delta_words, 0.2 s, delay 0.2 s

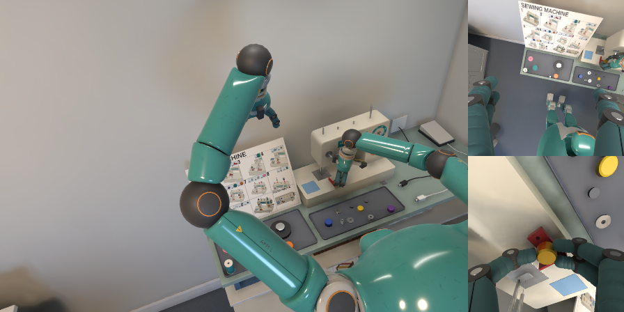R 264 1061 977, -16 99 6, -28 2 -96, 19, tips 0 -19 129, 12 16 131, -12 18 130. L -44 534 689, -14 96 24, 90 2 44, 126, tips 0 75 145, 12 -74 147, -12 -74 147. Base. Camera 1136, -11 65 75, 99 17 0

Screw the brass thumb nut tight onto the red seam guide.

R down 1 away 1 tipaway 1 cw 38 close 16t500502499i500499499m500498499 L right 0 B500500500
